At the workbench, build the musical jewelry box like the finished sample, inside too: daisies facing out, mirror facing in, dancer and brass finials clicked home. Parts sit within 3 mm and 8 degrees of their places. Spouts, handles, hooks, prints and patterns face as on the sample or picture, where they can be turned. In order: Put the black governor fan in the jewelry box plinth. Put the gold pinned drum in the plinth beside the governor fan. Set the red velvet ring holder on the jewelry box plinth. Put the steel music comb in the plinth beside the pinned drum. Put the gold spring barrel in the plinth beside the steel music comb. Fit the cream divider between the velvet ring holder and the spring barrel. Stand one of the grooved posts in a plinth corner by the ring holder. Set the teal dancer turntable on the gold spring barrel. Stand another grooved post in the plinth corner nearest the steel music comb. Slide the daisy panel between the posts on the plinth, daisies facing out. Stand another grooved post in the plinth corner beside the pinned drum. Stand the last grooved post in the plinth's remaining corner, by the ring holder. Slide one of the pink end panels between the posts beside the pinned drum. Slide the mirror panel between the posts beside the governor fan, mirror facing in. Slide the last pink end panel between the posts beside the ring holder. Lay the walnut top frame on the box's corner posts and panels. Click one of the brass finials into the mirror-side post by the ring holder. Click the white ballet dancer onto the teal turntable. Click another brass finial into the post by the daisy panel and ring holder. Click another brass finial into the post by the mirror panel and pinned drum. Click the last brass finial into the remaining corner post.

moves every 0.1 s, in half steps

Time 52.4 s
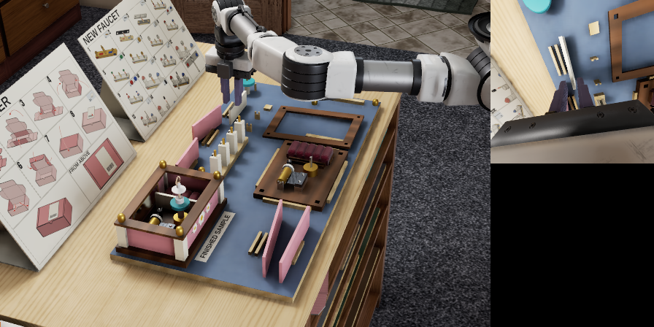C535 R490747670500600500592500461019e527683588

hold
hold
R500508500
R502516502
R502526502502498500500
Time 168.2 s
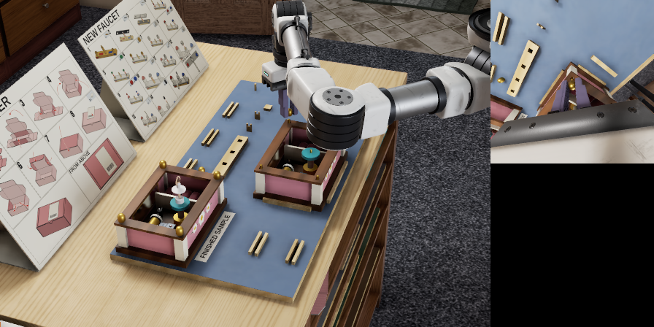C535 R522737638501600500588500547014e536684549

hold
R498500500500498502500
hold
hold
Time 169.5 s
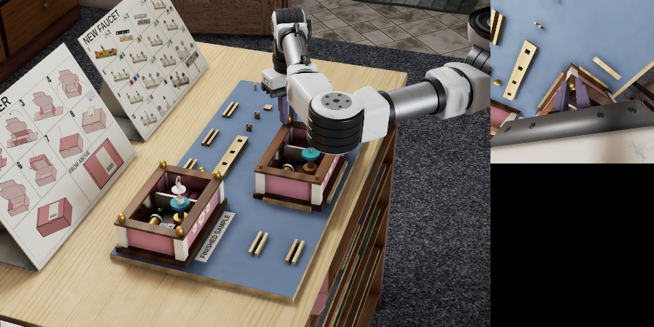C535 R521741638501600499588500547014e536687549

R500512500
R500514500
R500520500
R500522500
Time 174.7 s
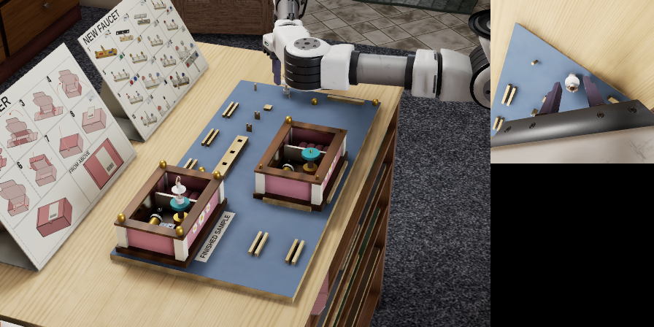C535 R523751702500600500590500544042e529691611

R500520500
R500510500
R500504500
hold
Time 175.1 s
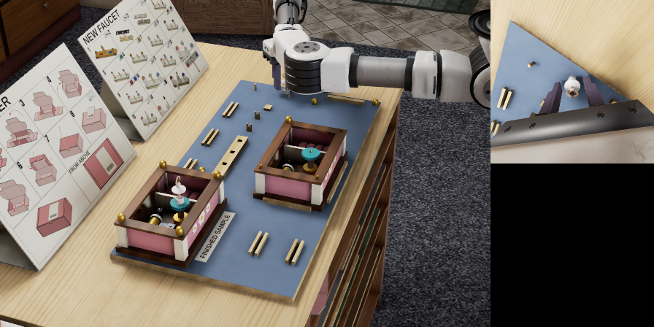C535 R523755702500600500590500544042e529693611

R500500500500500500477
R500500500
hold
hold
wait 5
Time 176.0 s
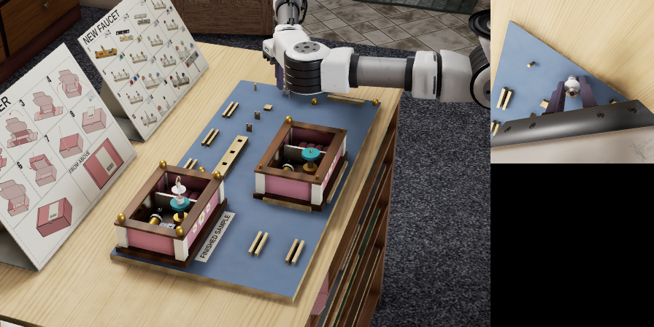C535 R523755702500600500590500544026e529693611

hold
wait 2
R500490500e500490500
R500476498e498480502
R502456488500496500500e496474488
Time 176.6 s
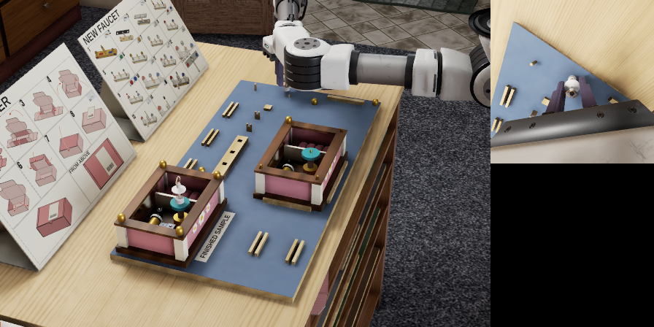C535 R523752702499600500590501544026e529691611

R503446471500490498500
R505442441500480498500
R508458410500470500500e488476413
R511466391498464500500e491478392
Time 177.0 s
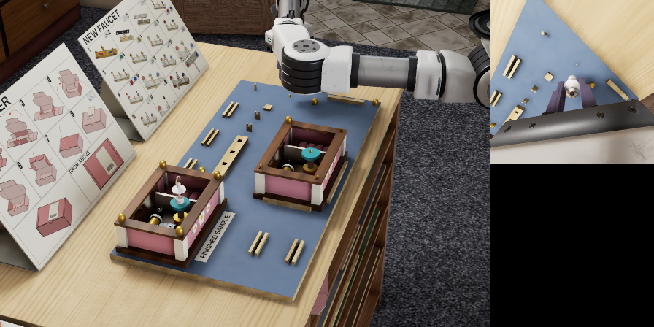C535 R524742688499600500582500557026e527687600

R512468385498462498500e498478385
R512468383500460498500
R512470383500460498500
R512468383500460498500
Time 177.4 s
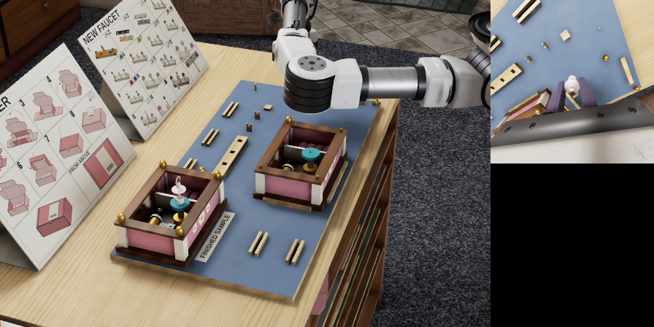C535 R527735665500600500564500577026e527683578

R512470383498460498500e527480388
R511470381498460498500
R512468383498460498500
R512470383500460500500
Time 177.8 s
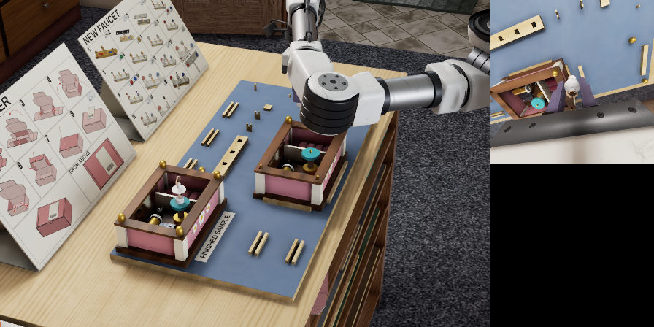C535 R529730645500600500543500590026e534680555

R512470383500460500500
R512470383500460500500e570488392
R512476385498460498500e575486399
R510498399498464498500e571498414
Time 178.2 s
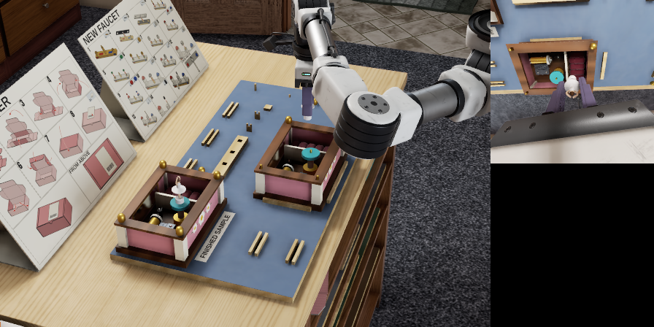C535 R531724622500600500517500599026e547678534

R509524418500472498500e562516433
R504544449500482498500
R502548473
R501540492498498500500
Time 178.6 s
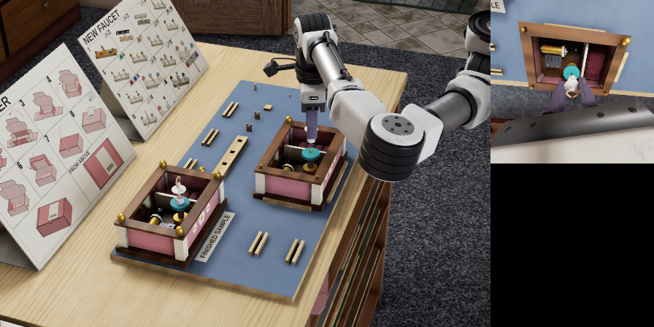C535 R532732610501600500503500600026e556682524

R500526498
hold
R500504500
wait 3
R500502500502498500500
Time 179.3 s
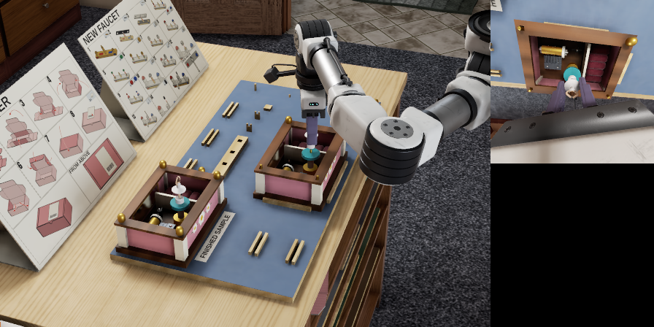C535 R532735610501600499503501600026e557684523

R500506500
R500512500500498502500
R500512500
R500512500
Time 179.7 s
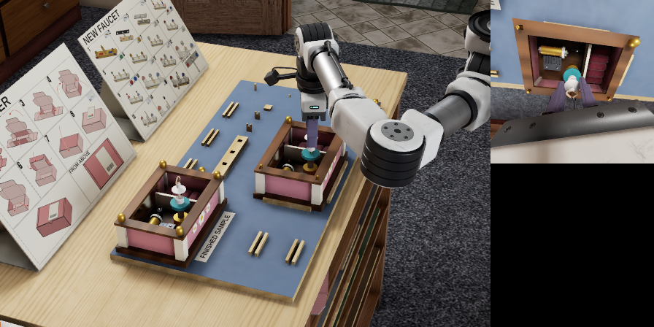C535 R532736610500600500502500600026e557685523

R500510500
R500510500
R500510500
R500510500
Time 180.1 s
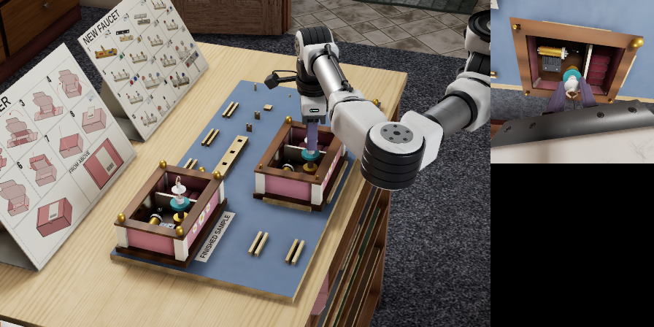C535 R532738610500600500502500600026e557686523

R500512500
R500516500
R498502500
R500502500
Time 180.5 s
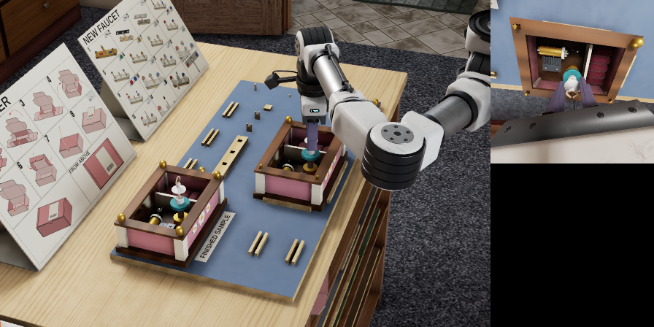C535 R532738610500600500502500600026e557686523

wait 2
R500502500
hold
R500502500500500500510
R500502500500500500509
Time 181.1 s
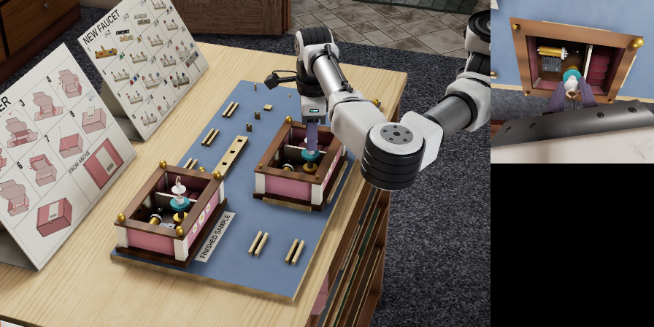C535 R532738610500600500502500600026e557686523

hold
hold
R500498500
R502488500
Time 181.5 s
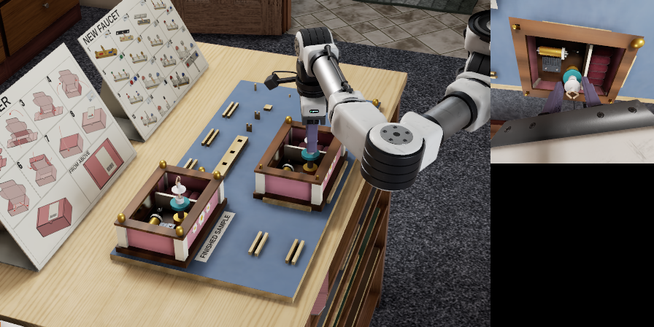C535 R532738610500600500502500600035e557687523

R500476500
R500454500
R500432502
R508426513500502498500
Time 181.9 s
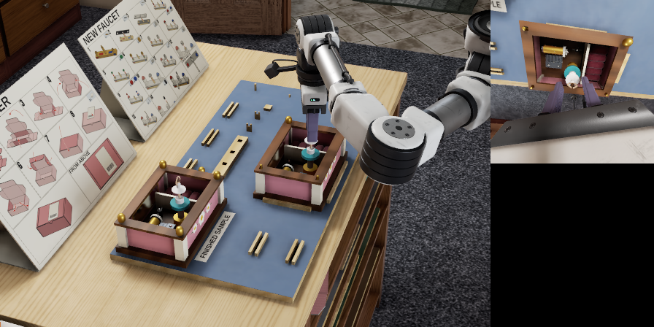C535 R532732610500600500502500600035e557683523

R517434528500506498494e481458521
R529466552500510500500e467466536
R542500572500516500500
R553528589500518500500
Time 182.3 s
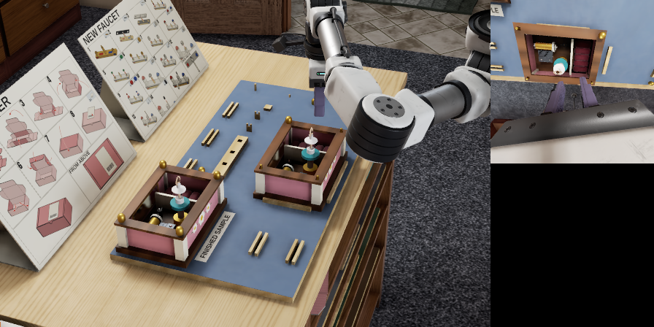C535 R536721617500600500506500600029e551676530

R558538598500520500500
R561542602500520500500e432504596
R563544601502522498500e438504605
R561544602502522498500
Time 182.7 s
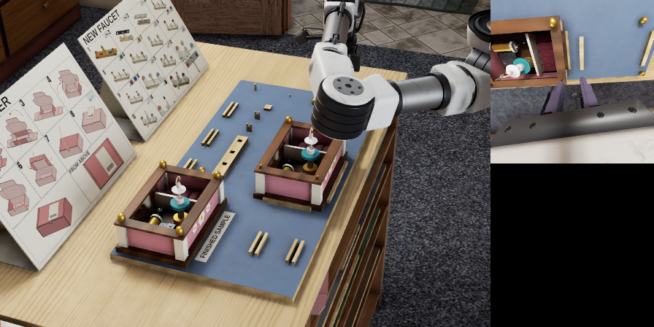C535 R549730638500600499522501598029e537677549

R561542602500522500500
R561542602500520500500
R561542602502520500500e468512631
R561542602502520500500
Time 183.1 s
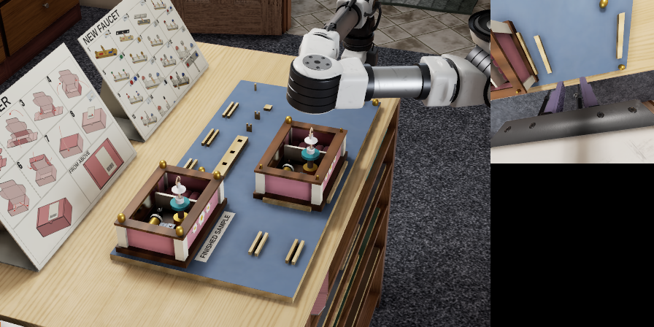C535 R562739658501600499536501593029e528680575

R559542602502522500500
R558540598502520500500
R553540591500520500500
R542538570500514500500e509520592
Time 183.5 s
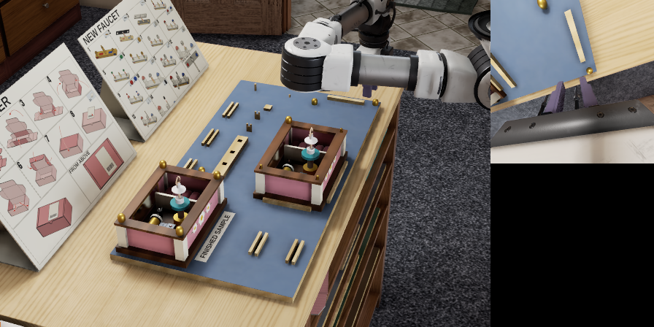C535 R573747678500600499549501587029e527684600

R530536548500510500500e508512560
R514528524502506500500
R506520509
R500510502
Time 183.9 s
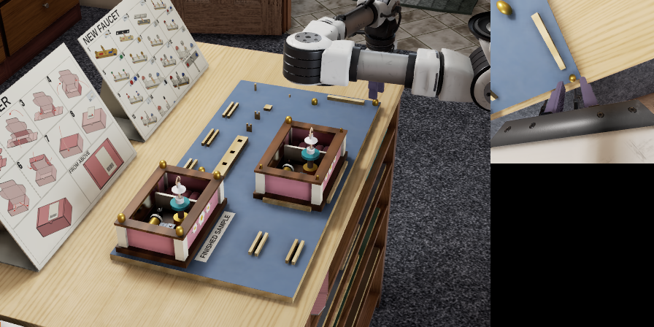C535 R577753684501600499553500585029e528687609

hold
hold
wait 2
R500506500
R500514500
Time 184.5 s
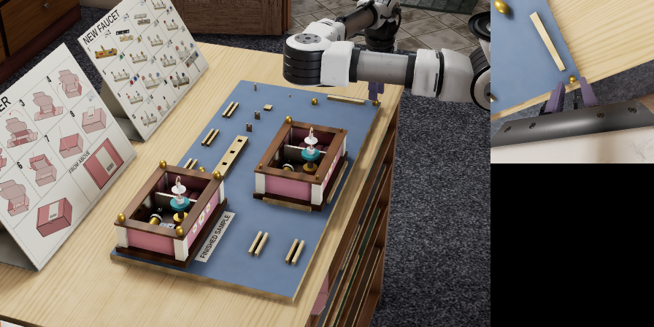C535 R577754685501600499553500585029e528687609

R500524502
R500528502
R500522500
R500514498
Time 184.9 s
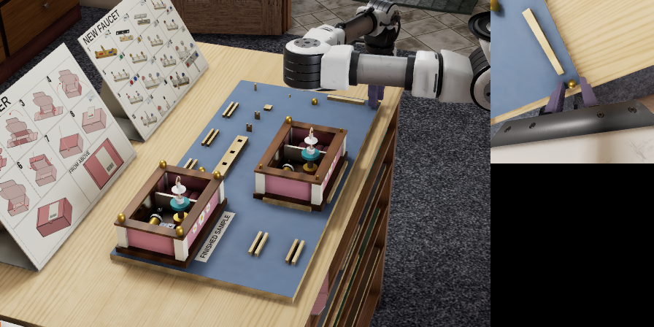C535 R577758685501600499553500585029e528690609

R500506500
hold
hold
R498500500500500500479
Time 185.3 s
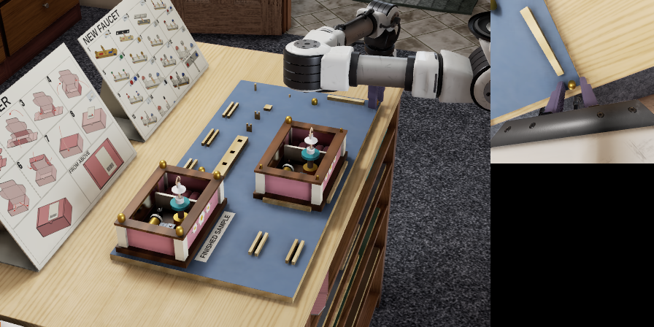C535 R577759685501600499553500585029e528691609

hold
hold
hold
hold
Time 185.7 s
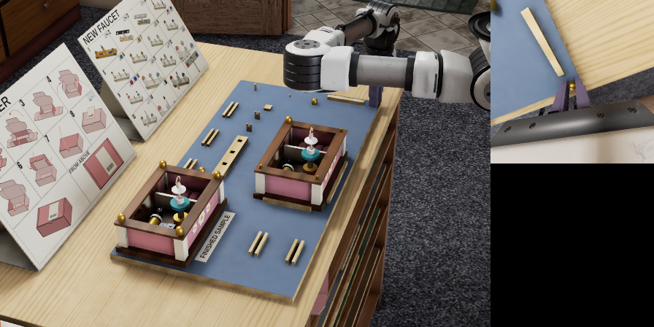C535 R577759685501600499553500585014e528691609

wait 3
R500490500
R500476498
R497452492
R491436481e496462476
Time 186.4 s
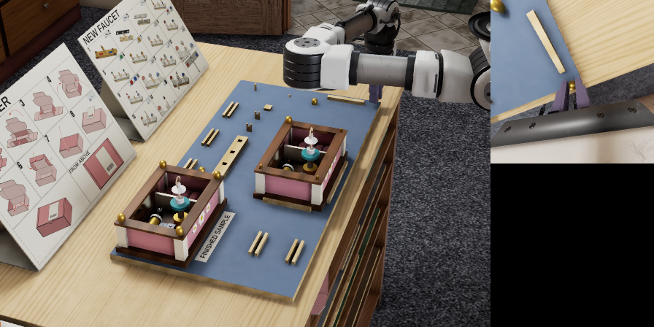C535 R577756685501600499553500585013e528689608

R479428455e493454446
R466434426
R455452406
R449468395
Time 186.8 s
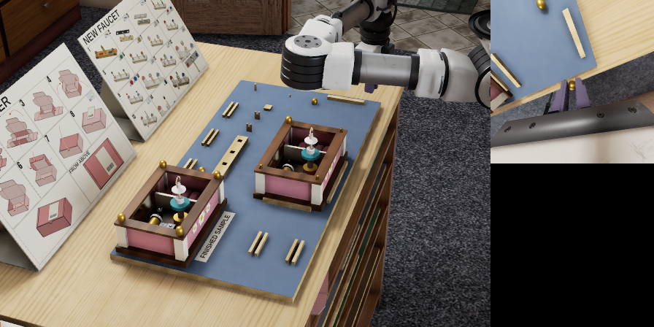C535 R571742672501600500553500585013e527681592

R448478391e513486364
R448480389500498502500
R448482389
R448482391
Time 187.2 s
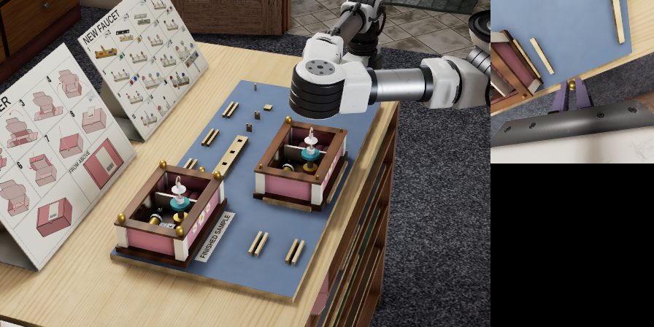C535 R560738650500600501553499585013e531680564

R451482396
R455484406498500500500e556500394
R466496426e548502417
R476506449e536504444
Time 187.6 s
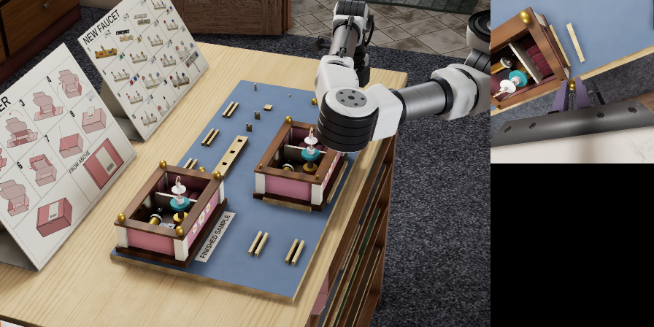C535 R552735633500600500553500585013e541681541

R486514474
R494514489
R498510498
hold
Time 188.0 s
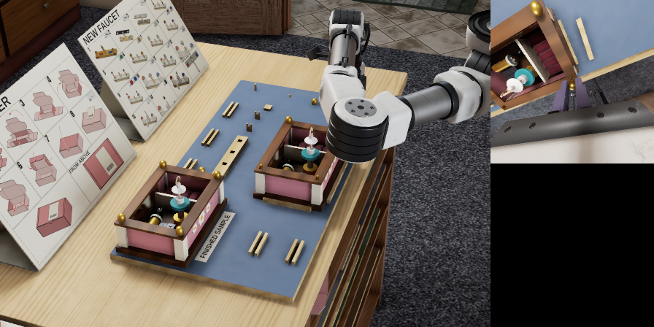C535 R550737628500600500553500585013e544683537

hold
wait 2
R500502500
R500508500500502500500
R500512500
